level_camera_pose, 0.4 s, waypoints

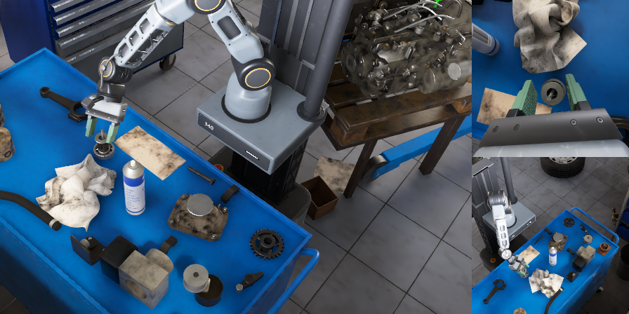R -252 1220 1050, -19 77 -60, -96 -1 29, 51. Camera 1308, 8 77 63, 99 -11 0
R437805513481577440404499529051

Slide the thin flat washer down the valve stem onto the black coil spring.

R437802513481577440404499529056
